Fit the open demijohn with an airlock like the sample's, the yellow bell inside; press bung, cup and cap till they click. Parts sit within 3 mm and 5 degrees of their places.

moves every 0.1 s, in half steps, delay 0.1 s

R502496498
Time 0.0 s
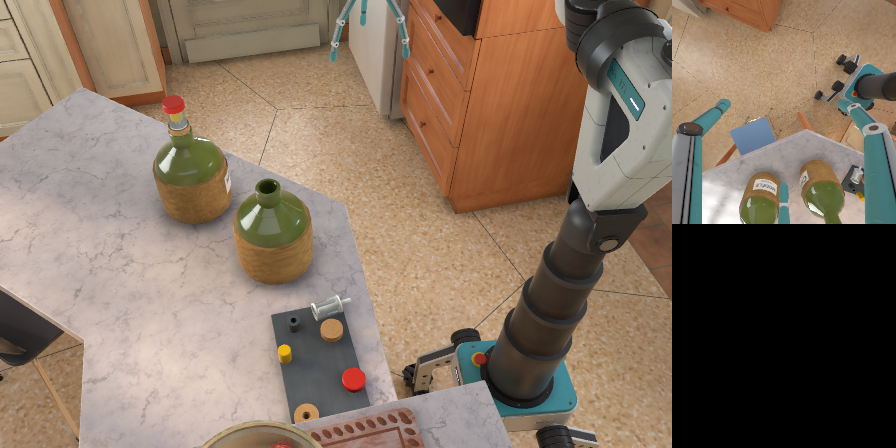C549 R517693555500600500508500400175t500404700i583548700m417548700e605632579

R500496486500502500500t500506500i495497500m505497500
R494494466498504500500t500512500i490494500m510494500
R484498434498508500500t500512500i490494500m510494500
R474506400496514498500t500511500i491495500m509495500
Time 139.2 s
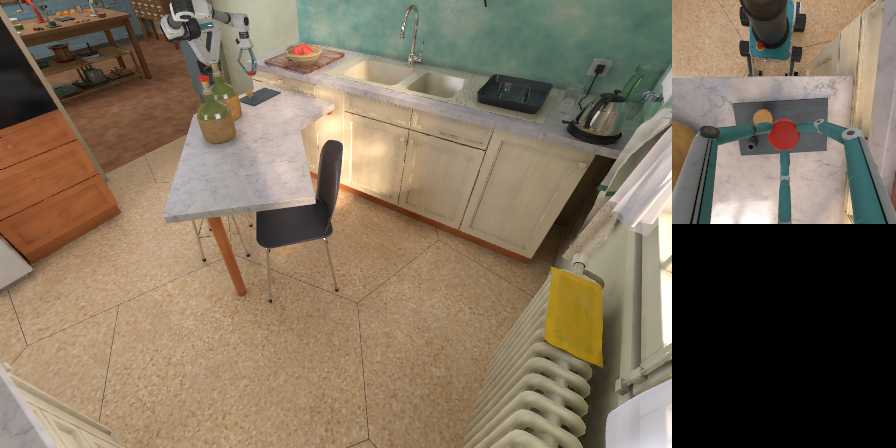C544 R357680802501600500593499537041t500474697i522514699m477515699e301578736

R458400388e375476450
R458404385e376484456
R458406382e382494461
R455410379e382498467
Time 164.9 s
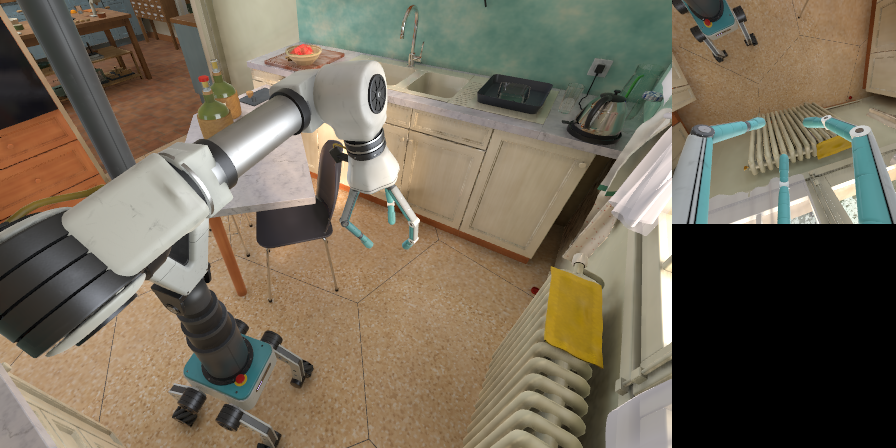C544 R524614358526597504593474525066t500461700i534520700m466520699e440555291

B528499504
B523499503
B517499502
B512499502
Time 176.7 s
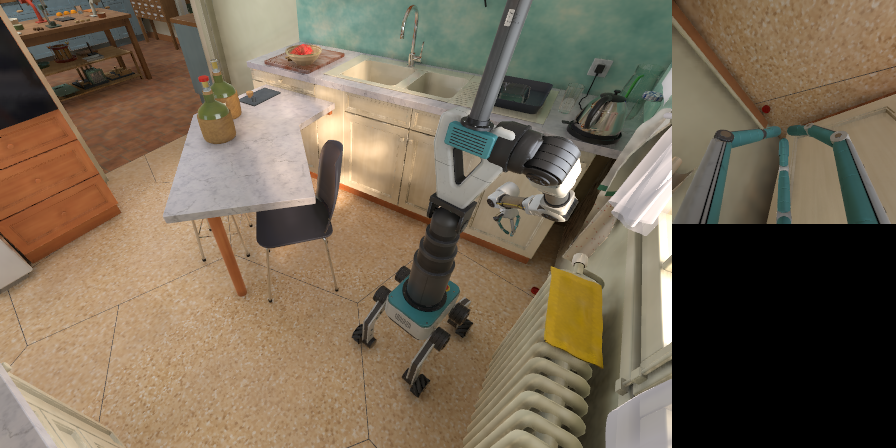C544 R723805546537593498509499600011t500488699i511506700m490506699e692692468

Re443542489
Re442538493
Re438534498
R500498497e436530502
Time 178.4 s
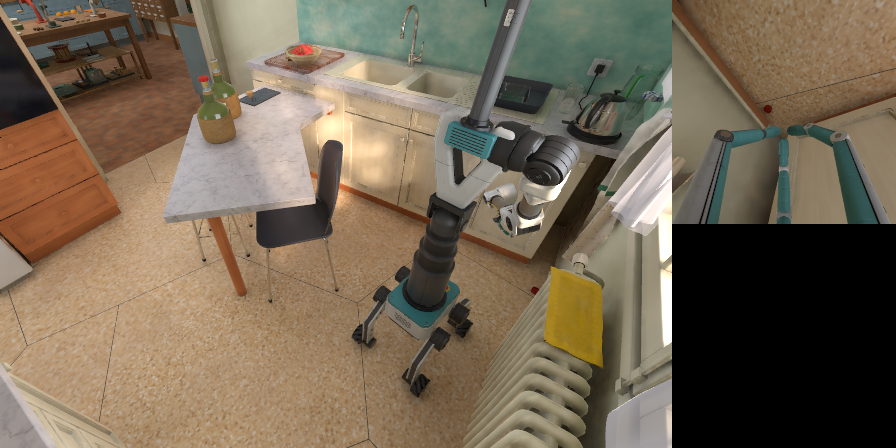C544 R723805543538592497508500600011t500488699i511506700m490506699e667707465

R477512415485498481500
R474512412483498480500
R475514411483498480500
R477512415483498483500
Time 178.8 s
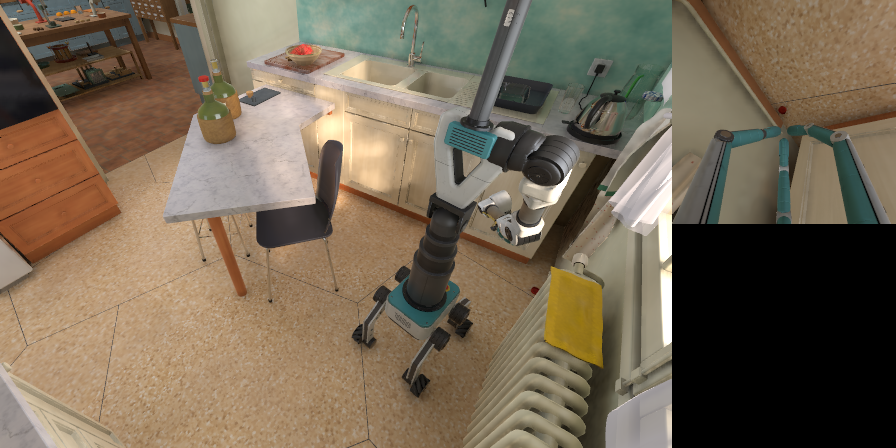C544 R720807530547588490507507599011t500488699i511506700m490506699e664711455

R479510428486498485500
R483508444489498488500
R490502467
R495500485
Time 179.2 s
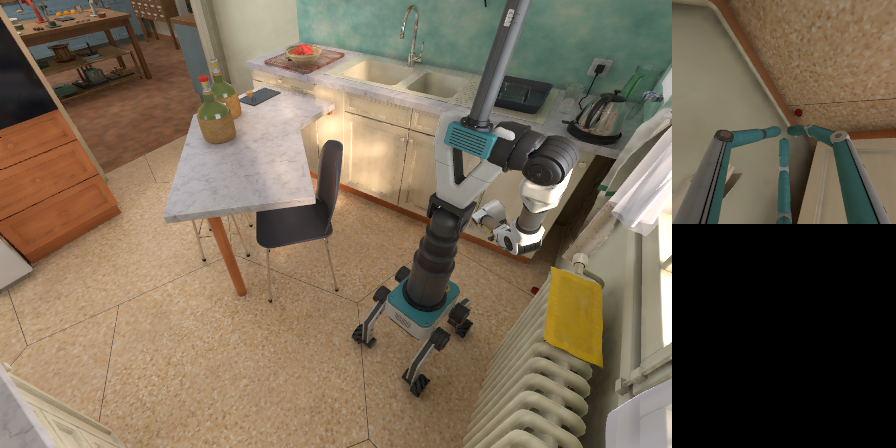C544 R717809517555582484507515599011t500488699i511506700m490506699e661713447

R498498496499500499500
hold
hold
hold
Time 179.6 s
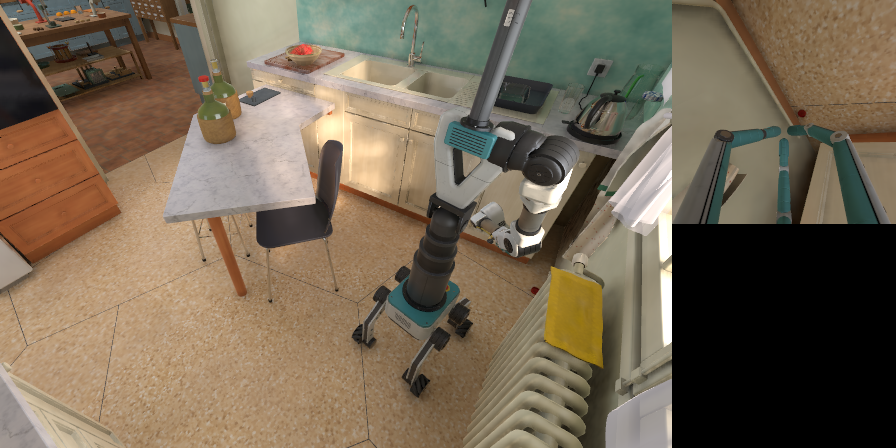C544 R717809514556581483507516598011t500488699i511506700m490506699e661713446

B503499500
B513497498
B528494496
B541491494
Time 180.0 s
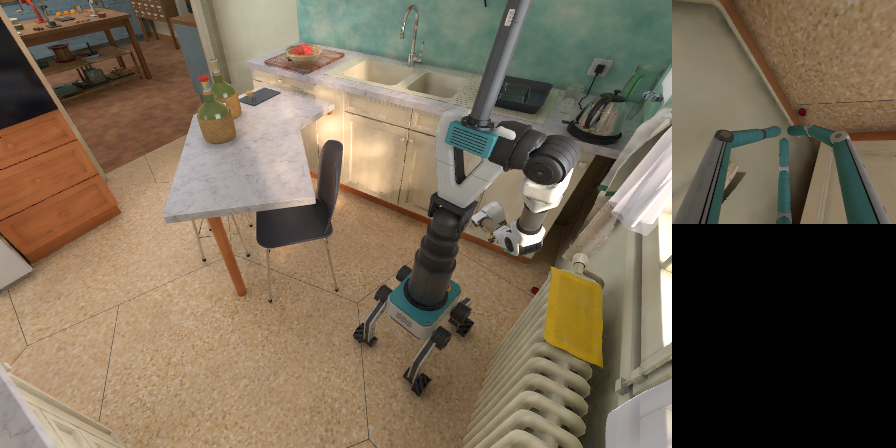C544 R720809516557581483507516598011t500488699i511506700m490506699e663713447

B551489493
B557488492
B559487492
B556488492
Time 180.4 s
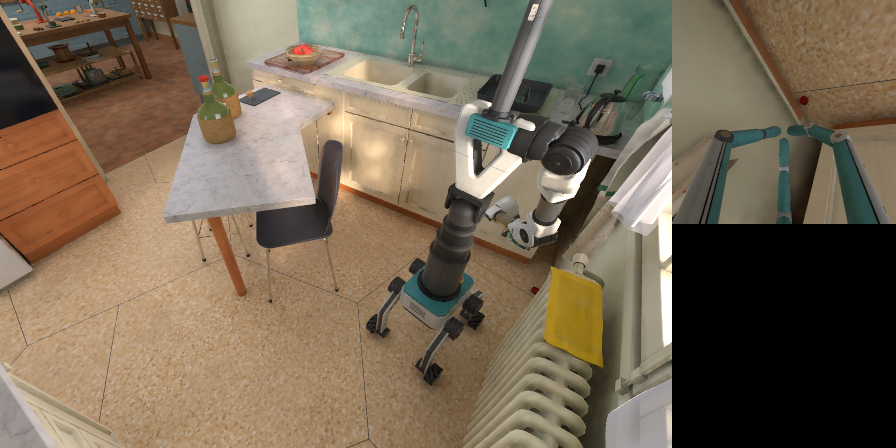C544 R741809526556581481509516598011t500488699i511506700m490506699e680713457

B550490493
B540492494
B527494496
B512497498
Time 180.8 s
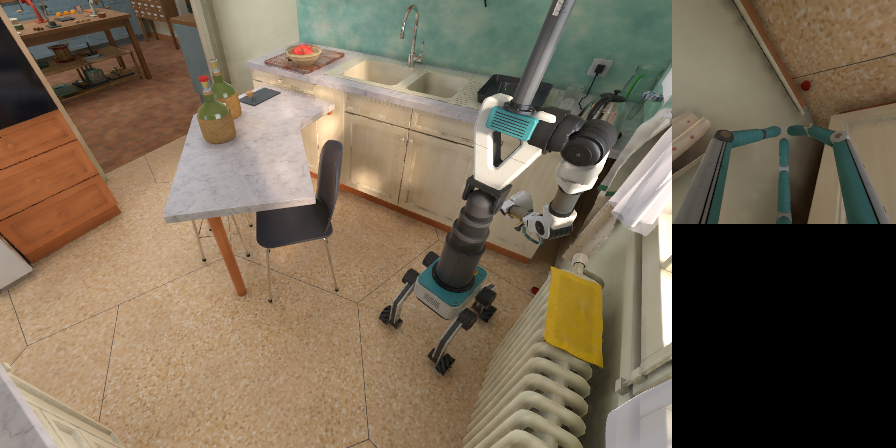C544 R759809534555581480511516598011t500488699i511506700m490506699e699713467

hold
hold
hold
hold
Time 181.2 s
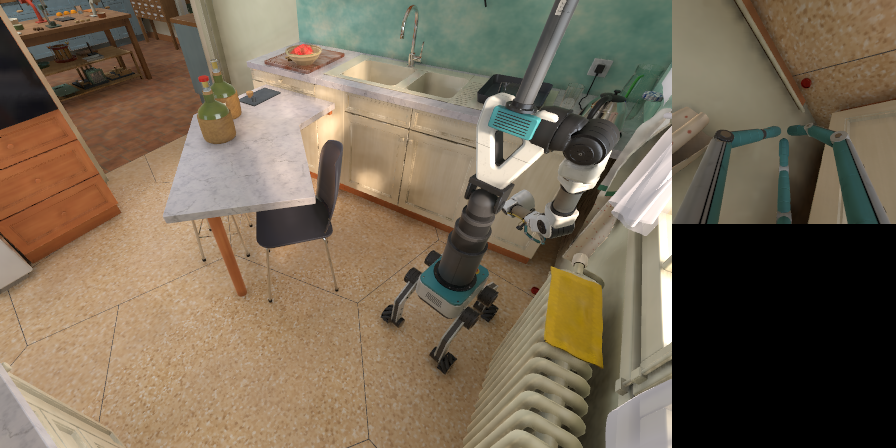C544 R760809534556581480512516598011t500488699i511506700m490506699e701713468

hold
hold
R499502499
R496512499e493514502
R496524499e489528501
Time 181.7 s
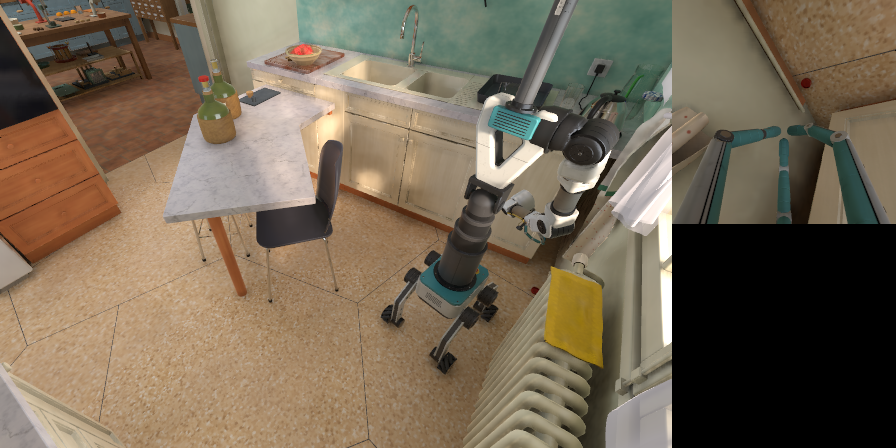C544 R761809534556581480512516598011t500488699i511506700m490506699e701713468

R496536499e486544501
R497546497499500501500e489552501
R496556496e489558503
R497564497e490560505
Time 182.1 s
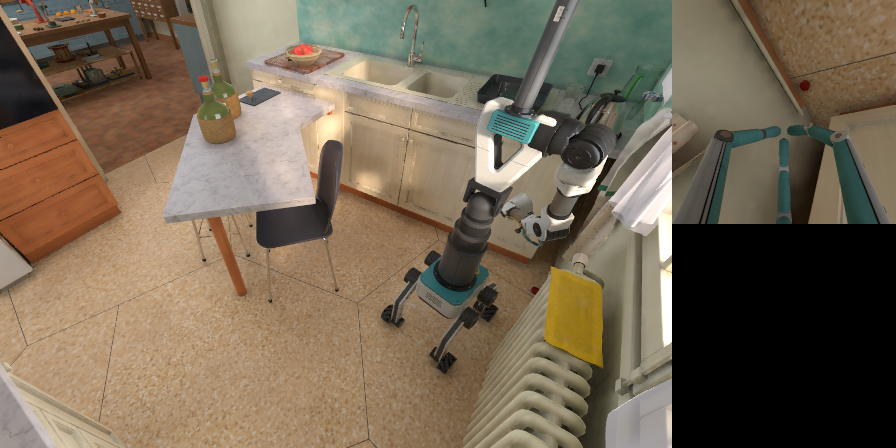C544 R760815534555581480511517598011t500488699i511506700m490506699e699719468

R497564497e493560505
R497558497e496560502
R497552500e497558500
R497548500e499558499
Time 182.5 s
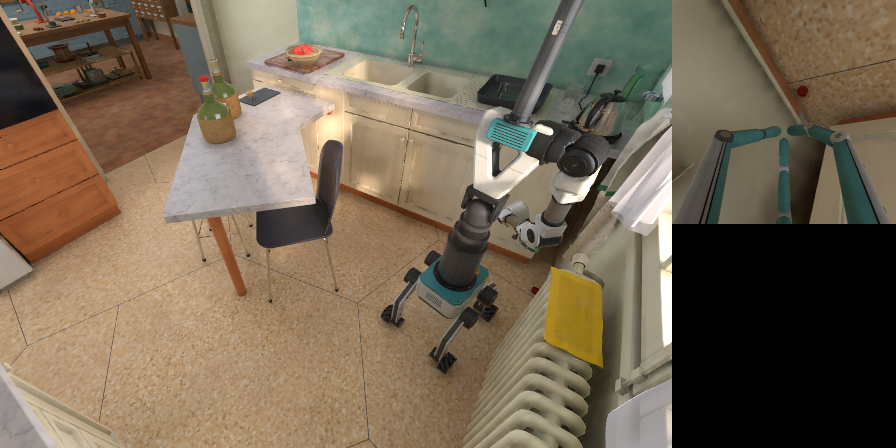C544 R760826533555581479512517598011t500488699i511506700m490506699e698730469

R497550500e499558499
R496548499e499558499
R497548497e499558499
R499550499e500556500
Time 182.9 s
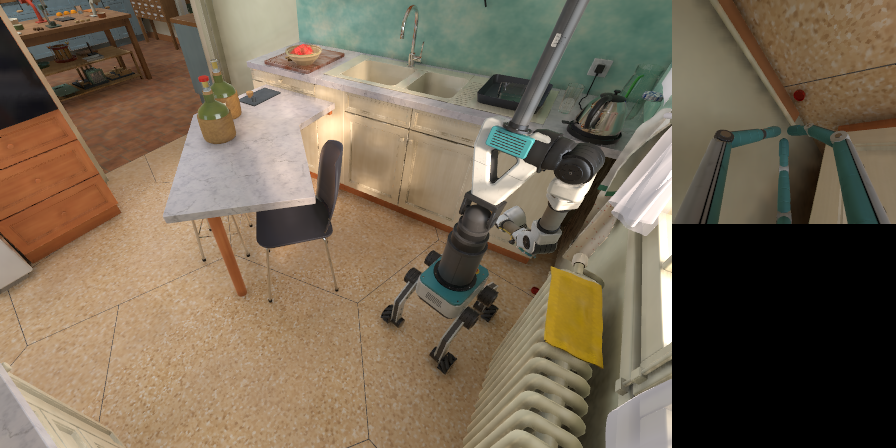C544 R759835533555581479511517598011t500488699i511506700m490506699e697740468

R499550499500500500500e499556501
R499548499e499556501
R497546500e499556499
R500546500e499556501
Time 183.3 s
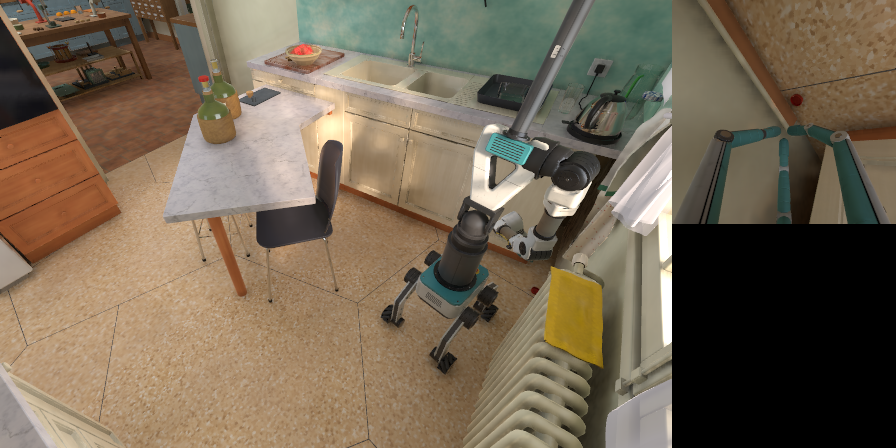C544 R759844533554581479511517598011t500488699i511506700m490506699e697749468

R500546500e499556501
R500546500e499556501
R499546501e499556501
R500550500e497556503
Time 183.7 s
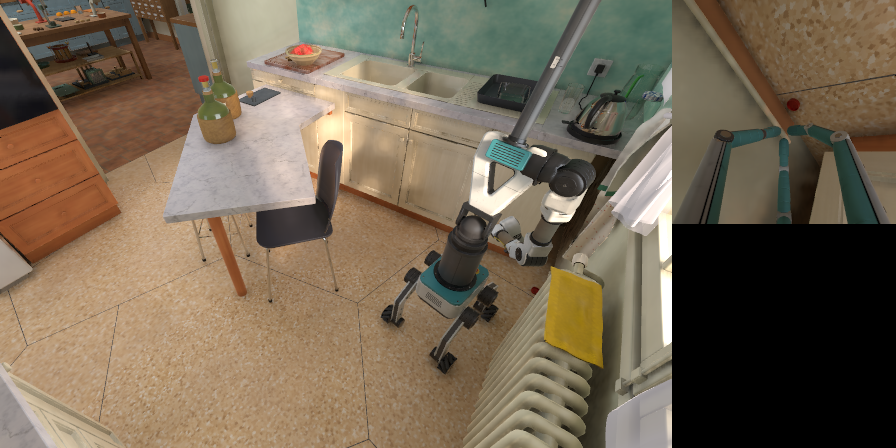C544 R759853533554581479511517598011t500488699i511506700m490506699e696758468

R500550500e497556503
R500548500e497556503
R501546501e496556504
R503546503e493554505
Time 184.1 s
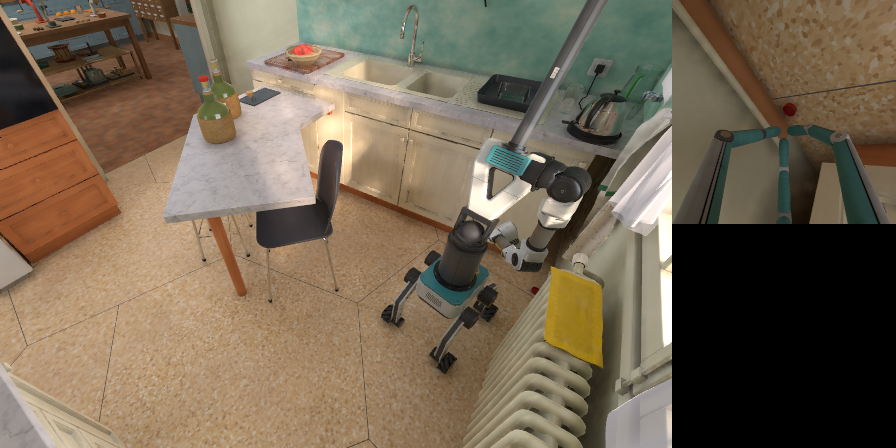C544 R759861533554581479511517598011t500488699i511506700m490506699e696768468

R504542504500500497500e493554505
R504532504e490554502
R504522504e490542502
R504510504501500499500e489524503
